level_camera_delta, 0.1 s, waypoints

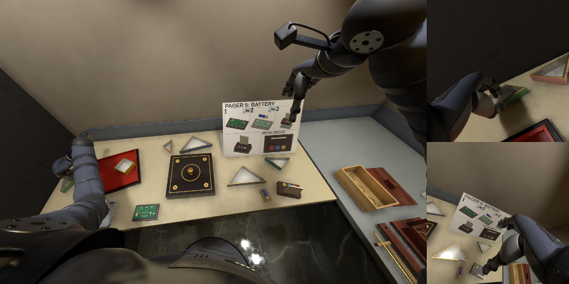R 210 230 332, 0 100 0, 19 0 98, 96, tips 15 -12 123, 21 106 124, 4 106 125, -13 107 122, -28 104 102. L -692 633 338, -21 97 -8, 91 22 34, 15, tips 15 -32 124, 23 -62 125, 6 -62 125, -10 -40 66, -21 -39 60. Base. Camera 678, 0 76 65, 100 0 0

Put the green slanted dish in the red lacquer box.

R500500501t500500500 L500512500500501500491t500495500i500505500m500505500r500500500l500500500
